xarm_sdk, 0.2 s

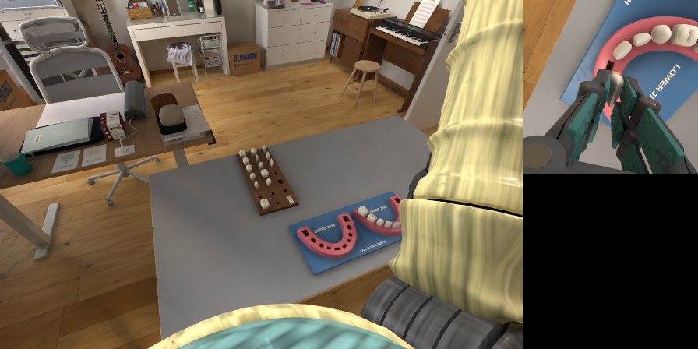R 313 -753 125, 1 0 -100, 99 13 1, 13. Base. Head -30 45. Camera 120 -43 810, 61 -35 -71, -50 -87 0
arm.set_servo_cartesian([313.3, -753.4, 125.0, 179.6, 0.0, 97.3])
arm.set_gripper_position(101)
base.move(0.0, 0.0, 0.0)
head.move(-30.0, 44.9)

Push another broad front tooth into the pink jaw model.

arm.set_servo_cartesian([309.7, -755.1, 117.7, 179.8, 0.3, 95.7])
arm.set_gripper_position(0)
base.move(-0.1, 0.0, 0.0)
head.move(-30.1, 44.9)
